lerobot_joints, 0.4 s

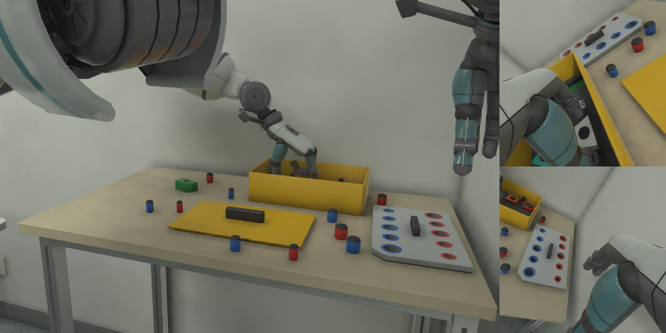R joints 39 147 -41 141 47 -5 82, 444 -464 237, 0 0 -100, 100 0 0, 119, tips 21 -14 152, 30 130 154, 6 130 155. L joints 128 30 -119 99 105 -27 -16, 713 -43 43, -1 -2 -100, -28 96 -1, 37, tips 21 -18 153, 22 -97 155, 9 -53 90. Torso joints 407. Base. Camera -178 -529 351, 79 56 -25, 58 -81 2
{"right_j1.pos": 39.2, "right_j2.pos": 147.0, "right_j3.pos": -41.4, "right_j4.pos": 141.3, "right_j5.pos": 47.4, "right_j6.pos": -4.6, "right_j7.pos": 81.8, "right_grip.pos": 100, "right_thumb_x.pos": 21.3, "right_thumb_y.pos": -13.6, "right_thumb_z.pos": 151.9, "right_index_x.pos": 29.9, "right_index_y.pos": 129.6, "right_index_z.pos": 153.6, "right_middle_x.pos": 5.7, "right_middle_y.pos": 130.3, "right_middle_z.pos": 154.5, "left_j1.pos": 128.0, "left_j2.pos": 30.3, "left_j3.pos": -119.4, "left_j4.pos": 98.7, "left_j5.pos": 105.5, "left_j6.pos": -27.2, "left_j7.pos": -16.2, "left_grip.pos": 31, "left_thumb_x.pos": 21.3, "left_thumb_y.pos": -18.3, "left_thumb_z.pos": 153.1, "left_index_x.pos": 21.7, "left_index_y.pos": -97.2, "left_index_z.pos": 154.9, "left_middle_x.pos": 8.9, "left_middle_y.pos": -53.5, "left_middle_z.pos": 89.9, "t1.pos": 407.0, "forward.pos": 0.0, "left.pos": 0.0, "turn_left.pos": 0.0}

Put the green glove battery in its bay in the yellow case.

{"right_j1.pos": 39.3, "right_j2.pos": 146.9, "right_j3.pos": -41.5, "right_j4.pos": 141.4, "right_j5.pos": 47.4, "right_j6.pos": -4.7, "right_j7.pos": 81.7, "right_grip.pos": 100, "right_thumb_x.pos": 21.2, "right_thumb_y.pos": -13.5, "right_thumb_z.pos": 151.9, "right_index_x.pos": 30.0, "right_index_y.pos": 129.5, "right_index_z.pos": 153.6, "right_middle_x.pos": 5.7, "right_middle_y.pos": 130.2, "right_middle_z.pos": 154.5, "left_j1.pos": 129.2, "left_j2.pos": 30.5, "left_j3.pos": -119.3, "left_j4.pos": 99.3, "left_j5.pos": 106.4, "left_j6.pos": -27.8, "left_j7.pos": -16.2, "left_grip.pos": 31, "left_thumb_x.pos": 21.3, "left_thumb_y.pos": -18.8, "left_thumb_z.pos": 153.1, "left_index_x.pos": 21.0, "left_index_y.pos": -98.1, "left_index_z.pos": 154.9, "left_middle_x.pos": 8.9, "left_middle_y.pos": -53.8, "left_middle_z.pos": 92.1, "t1.pos": 407.6, "forward.pos": -0.1, "left.pos": 0.0, "turn_left.pos": 0.0}
